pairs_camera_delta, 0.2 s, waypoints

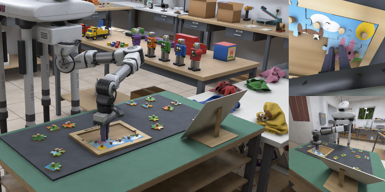R -168 176 1639, -5 94 33, -43 28 -86, 10. Base. Camera 750, 5 -94 -33

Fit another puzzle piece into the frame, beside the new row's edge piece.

position x=+0 y=+1 z=+1 grip=+15 | base forward=+0 left=+0 turn_left=+0.0
